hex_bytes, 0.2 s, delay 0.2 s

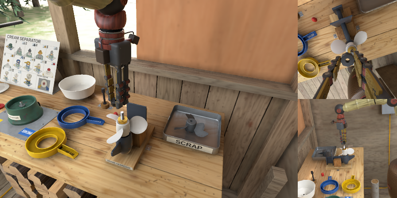R -93 314 479, -1 100 0, 79 1 -61, 35. Camera 579, 1 55 83, 100 -3 0

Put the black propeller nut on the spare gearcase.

80480F8887FC7F680ECE2
